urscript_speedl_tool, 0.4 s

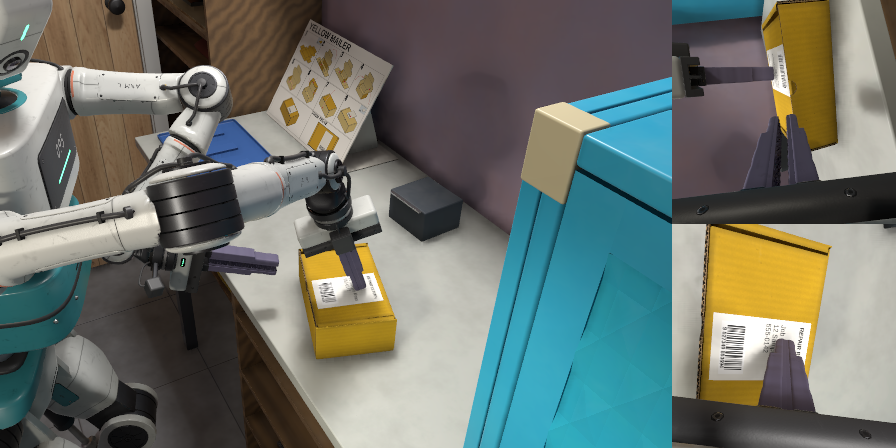R 55 690 840, 28 94 19, 94 -31 16, 0. L -101 678 866, 95 26 17, -26 97 -5, 8. Base. Camera 780, 1 56 83, 100 -2 0

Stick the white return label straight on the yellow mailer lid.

speedl(in_tool([0.002, -0.062, -0.019, 0.00, 0.00, 0.00]), a=5) # right
rq_move(255) # right
speedl(in_tool([0.000, 0.000, 0.000, 0.00, 0.00, 0.00]), a=5) # left
rq_move(237) # left
set_base([0.000, 0.000, 0.000])
